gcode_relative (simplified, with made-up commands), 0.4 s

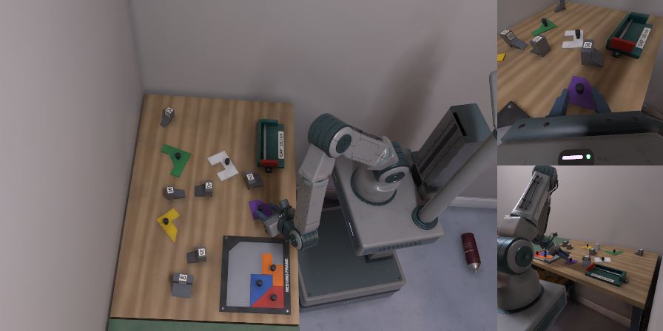R 456 30 39, 31 -73 -61, -92 -40 1, 42. Base. Camera 767 687 1581, -16 -47 -87, -98 19 8

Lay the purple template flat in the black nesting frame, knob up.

G91 G1 X6.3 Y-16.1 Z-16.1 A0.3 B0.4 C0.4 S32.7
